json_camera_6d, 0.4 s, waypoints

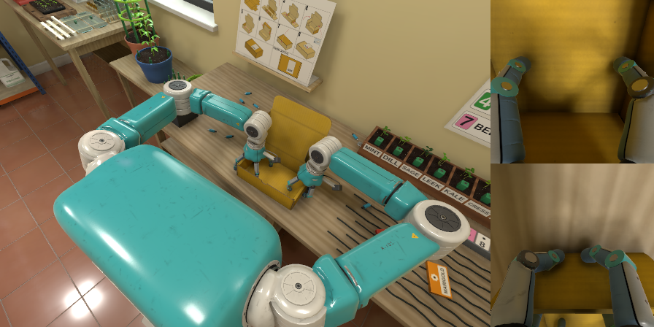R 203 86 838, -9 56 82, -99 5 -14, 53, tips 0 -21 124, 23 0 123, 0 45 123, -46 0 123. L 31 10 902, -4 60 80, 14 79 -59, 119, tips 0 66 123, 67 0 123, 0 -66 123, -66 0 123. Base. Camera 733, 3 -61 -79
{"right": {"position": [0.203, 0.086, 0.838], "rotation": [0.118, 0.827, -0.549, -0.989, 0.047, -0.143], "gripper": 0.053, "thumb": [0.000, -0.021, 0.124], "index": [0.023, 0.000, 0.123], "middle": [0.000, 0.045, 0.123], "ring": [-0.046, 0.000, 0.123]}, "left": {"position": [0.031, 0.010, 0.902], "rotation": [0.990, -0.087, 0.113, 0.138, 0.795, -0.591], "gripper": 0.119, "thumb": [0.000, 0.066, 0.123], "index": [0.067, 0.000, 0.123], "middle": [0.000, -0.066, 0.123], "ring": [-0.066, 0.000, 0.123]}, "base": [0.000, 0.000, 0.000]}

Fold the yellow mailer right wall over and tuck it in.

{"right": {"position": [0.204, 0.085, 0.838], "rotation": [0.118, 0.826, -0.551, -0.989, 0.045, -0.144], "gripper": 0.000, "thumb": [0.000, 0.006, 0.106], "index": [-0.013, 0.000, 0.098], "middle": [0.000, 0.002, 0.107], "ring": [-0.003, 0.000, 0.107]}, "left": {"position": [0.030, 0.016, 0.908], "rotation": [0.988, -0.069, 0.137, 0.136, 0.804, -0.579], "gripper": 0.116, "thumb": [0.000, 0.064, 0.124], "index": [0.059, 0.000, 0.125], "middle": [0.000, -0.065, 0.124], "ring": [-0.064, 0.000, 0.124]}, "base": [0.000, 0.000, 0.000]}
